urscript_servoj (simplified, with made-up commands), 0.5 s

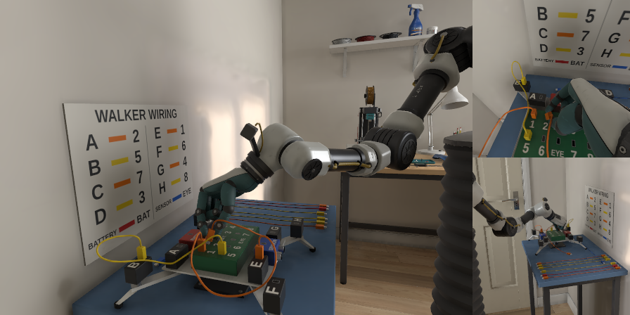R joints 40 7 58 -18 -55 81, 693 -354 101, 51 23 -83, 39 -92 -2, 0, tips 2 36 123, 18 51 123, 7 45 62, -10 43 56, -22 42 51. Torso joints 370. Base. Camera 951 83 324, -60 -78 -16, -79 61 -4
servoj([0.6996, 0.1303, 1.0187, -0.3105, -0.9559, 1.4214])
rq_move(255)
set_thumb([0.002, 0.036, 0.123])
set_index([0.018, 0.051, 0.123])
set_middle([0.007, 0.045, 0.062])
set_ring([-0.010, 0.043, 0.056])
set_little([-0.022, 0.042, 0.051])
set_torso([0.370])
set_base([0.000, 0.000, 0.0000])

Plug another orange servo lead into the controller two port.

servoj([0.6998, 0.1275, 1.0128, -0.3126, -0.9529, 1.4213])
set_thumb([0.018, 0.071, 0.107])
set_index([0.022, 0.027, 0.108])
set_little([-0.021, 0.042, 0.051])
set_base([0.000, 0.000, -0.0004])
